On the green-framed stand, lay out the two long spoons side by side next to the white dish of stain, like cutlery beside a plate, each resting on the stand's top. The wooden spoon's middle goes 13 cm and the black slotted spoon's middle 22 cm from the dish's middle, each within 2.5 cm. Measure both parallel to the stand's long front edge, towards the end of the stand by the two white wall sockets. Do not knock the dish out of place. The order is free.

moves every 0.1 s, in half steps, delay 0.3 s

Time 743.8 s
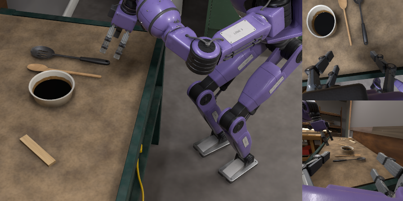C544 R463775713458507410410512543128e571778788 L478787620465594500514506599110e552747557

done
